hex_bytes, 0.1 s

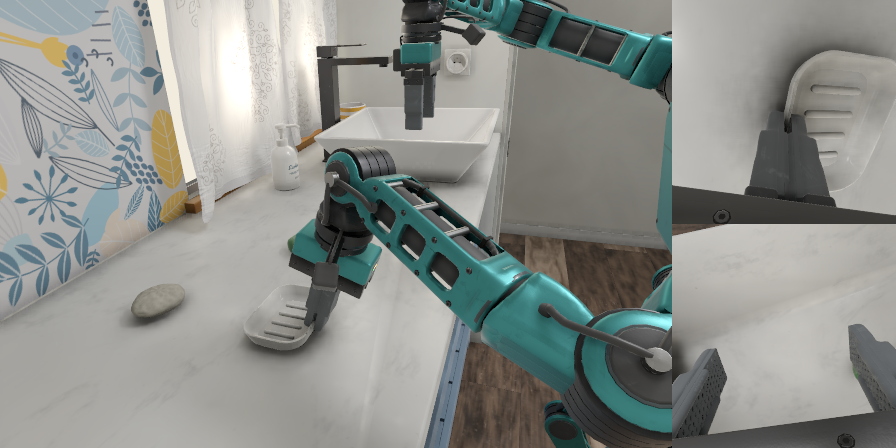R 141 159 798, 0 100 0, -37 0 -93, 94. L -45 347 481, -30 95 12, -88 -32 35, 3. Camera 371, -2 41 91, 100 6 0

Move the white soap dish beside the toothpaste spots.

8008008008008008000008008127CA800800800FFF
